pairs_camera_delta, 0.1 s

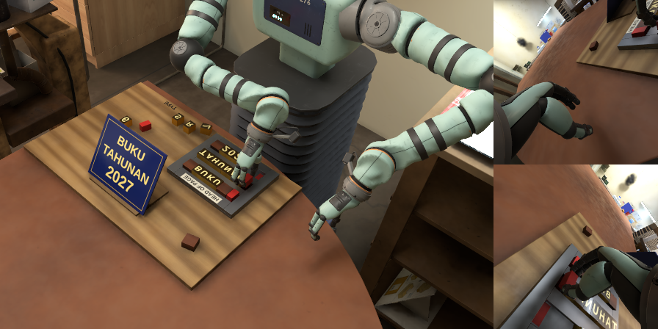R 2 34 1328, -3 64 77, -66 56 -49, 25, tips 12 21 104, 17 58 105, 3 59 105. L 178 147 1193, -9 70 71, 82 -36 45, 42, tips 13 -12 105, 18 -67 106, 3 -67 106. Base. Camera 1771, 9 -70 -71

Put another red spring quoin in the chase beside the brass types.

R: position x=+0 y=+4 z=+4 rotation rx=+0.0 ry=+0.0 rz=-0.1 grip=-15 thumb thumb_x=+1 thumb_y=+14 thumb_z=-4 index index_x=+0 index_y=-10 index_z=-2 middle middle_x=+0 middle_y=-4 middle_z=-1 | L: grip=+1 thumb thumb_x=+0 thumb_y=+0 thumb_z=+0 index index_x=+0 index_y=-1 index_z=+0 middle middle_x=+0 middle_y=+0 middle_z=+0
